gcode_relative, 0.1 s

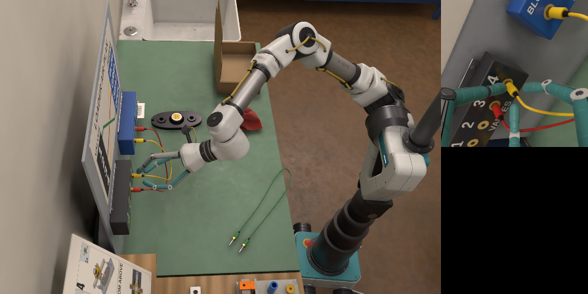R 774 115 257, 84 11 -53, -53 -6 -85, 28, tips 0 -20 200, 18 10 199, -18 11 199. Camera 591 760 1314, -3 -59 -81, -100 -6 7

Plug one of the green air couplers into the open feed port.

G91 G1 X-1.5 Y0.4 Z1.2 A0.0 B0.0 C0.0 S29.7
M100 (index) -1.5 -0.9 0.6
M100 (middle) 1.4 -0.8 0.7
